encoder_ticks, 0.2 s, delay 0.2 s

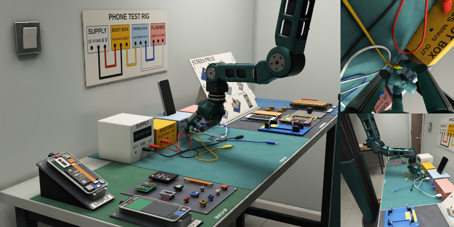R joints 10 2 84 0 -84 -15, 482 -46 38, 67 5 -74, 74 6 67, 20, tips 0 29 107, 11 6 154, -11 6 154. Torso joints 819. Base. Camera -381 1265 454, 57 -79 -22, -81 -59 -1
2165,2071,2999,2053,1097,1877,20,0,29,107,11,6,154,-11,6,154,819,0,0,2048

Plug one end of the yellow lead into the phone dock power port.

2162,2084,2985,2053,1101,1880,5,0,29,106,-5,-3,145,4,-2,145,819,0,0,2048
